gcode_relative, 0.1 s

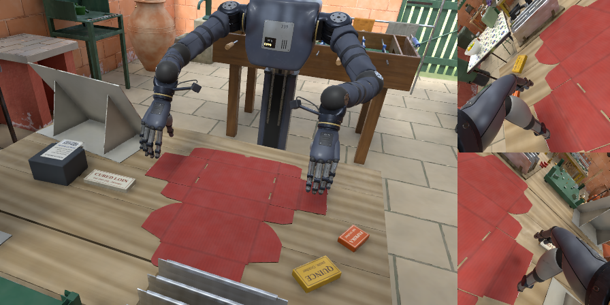R 732 -204 886, -11 -1 -99, 99 6 -11, 96, tips 15 -12 123, 21 106 124, 4 106 125, -13 107 122, -28 104 102. L 715 265 885, -10 -1 -99, -99 -5 10, 96, tips 15 12 123, 21 -106 124, 4 -106 125, -13 -107 122, -28 -104 102. Base. Camera 1536 272 1422, -81 -26 -52, -33 94 5

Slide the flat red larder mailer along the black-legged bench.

T1 G91 G1 X3.0 Y0.8 Z-15.1
T2 G91 G1 X0.9 Y2.0 Z-15.0
